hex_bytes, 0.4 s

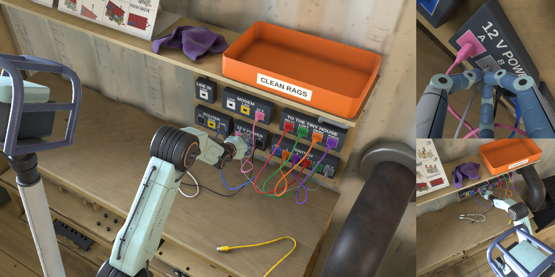R 143 1149 1153, 47 49 73, 88 -34 -34, 5, tips 0 -13 146, 5 3 143, -9 8 145. Base. Camera 1298, 0 70 72, 100 0 0

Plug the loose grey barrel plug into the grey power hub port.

7FF808826800800800FFF800813800800800800800800800800800800
